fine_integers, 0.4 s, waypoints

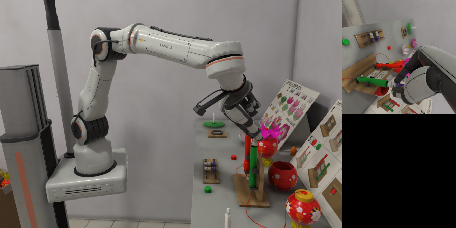R 589 -327 1015, 59 -8 -80, 1 100 -8, 0, tips 19 50 176, 23 81 178, 10 63 94, -14 59 84, -31 58 76. Camera 247 -995 1285, 14 96 -26, 99 -15 -5
58933,-32739,101520,-177,25048,-1116,14,1877,5043,17634,2269,8081,17805,951,6294,9408,-1442,5937,8374,-3058,5762,7594

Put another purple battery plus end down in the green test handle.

58974,-32735,100925,-11,24476,-681,0,1998,5437,17521,2362,7698,17713,940,6279,9343,-1420,5948,8315,-2974,5762,7594
